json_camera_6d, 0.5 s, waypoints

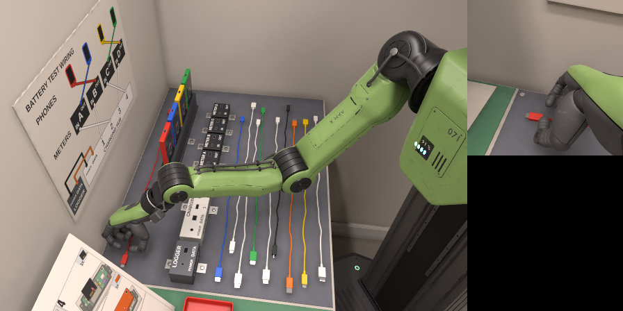R -249 221 894, -11 92 38, -96 -19 18, 10, tips 17 29 106, 18 64 108, 6 43 74, -10 40 66. Base. Camera 824, 0 -69 -73
{"arm": {"position": [-0.249, 0.221, 0.894], "rotation": [-0.239, 0.351, -0.906, -0.965, -0.193, 0.179], "gripper": 0.010, "thumb": [0.017, 0.029, 0.106], "index": [0.018, 0.064, 0.108], "middle": [0.006, 0.043, 0.074], "ring": [-0.010, 0.040, 0.066]}, "base": [0.000, 0.000, 0.000]}

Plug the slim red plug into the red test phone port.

{"arm": {"position": [-0.254, 0.233, 0.895], "rotation": [-0.239, 0.343, -0.908, -0.965, -0.191, 0.181], "gripper": 0.010, "thumb": [0.017, 0.029, 0.106], "index": [0.018, 0.064, 0.108], "middle": [0.006, 0.043, 0.075], "ring": [-0.010, 0.040, 0.066]}, "base": [0.000, 0.000, 0.000]}
